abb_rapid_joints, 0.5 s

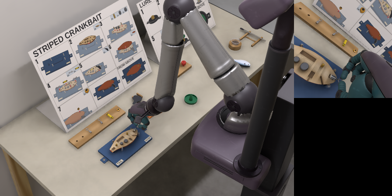R joints 1 48 19 133 35 -42 -21, 420 85 38, -2 0 -100, 99 -11 -2, 0, tips 17 34 108, 20 53 108, 6 44 64, -10 43 57, -22 41 52. Torso joints 787. Base. Camera -303 1023 1408, 41 -57 -71, -80 -59 1
MoveAbsJ [0.6,48.0,19.0,132.6,34.8,-41.7,-20.5], vmax, fine, tool0;
g_MoveTo 0.0;
Set_thumb [17.4,34.5,107.5];
Set_index [19.6,52.9,107.8];
Set_middle [6.4,44.5,64.3];
Set_ring [-9.7,42.5,57.0];
Set_little [-21.8,41.2,52.1];
Set_torso [787.2];
Set_base [0.0,0.0,0.0];

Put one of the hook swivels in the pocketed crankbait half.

MoveAbsJ [-4.5,47.9,17.6,131.0,46.1,-42.7,-22.7], vmax, fine, tool0;
g_MoveTo 0.2;
Set_thumb [18.4,39.5,104.5];
Set_index [20.1,49.2,105.6];
Set_middle [6.4,44.6,64.3];
Set_ring [-9.8,42.7,56.8];
Set_little [-21.3,40.8,52.2];
